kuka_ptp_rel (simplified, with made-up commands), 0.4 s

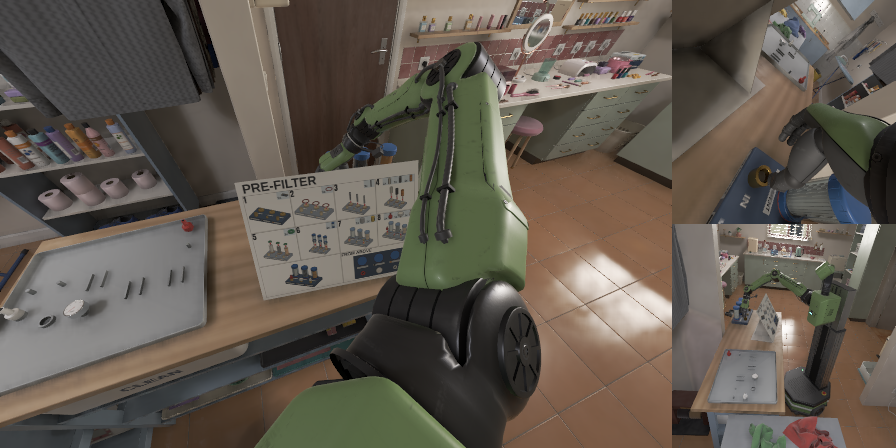R joints -46 119 72 49 70, 494 -489 99, 10 -7 -99, 55 83 0, 52, tips 15 12 124, 24 79 125, 6 81 125, -10 40 66. Torso joints 629. Base. Head -49 48. Camera 102 -60 562, 44 -50 -75, -75 -66 0

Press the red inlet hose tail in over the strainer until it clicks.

PTP_REL {A1 0.77, A2 1.44, A3 2.71, A4 -6.38, A5 12.23}
GRIP(39.0)
SET_thumb({thumb_x 0.2, thumb_y 4.2, thumb_z -0.3})
SET_index({index_x -0.3, index_y -2.1, index_z -0.2})
SET_middle({middle_x 0.0, middle_y -1.4, middle_z 0.1})
SET_ring({ring_x 1.0, ring_y 0.2, ring_z 0.5})
